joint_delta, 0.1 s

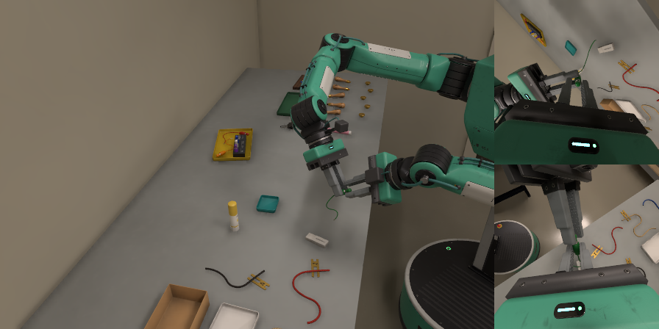R joints 110 39 -111 82 139 -59 105, 689 -132 189, 5 64 -76, 97 17 20, 13. L joints 91 22 -83 87 97 -44 39, 681 -105 205, 26 -76 -60, 50 64 -59, 19. Torso joints 537. Camera 1309 458 832, -43 -71 -55, -83 55 -7

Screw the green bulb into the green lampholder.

R500500500500500500500487 L508500488499509507804500
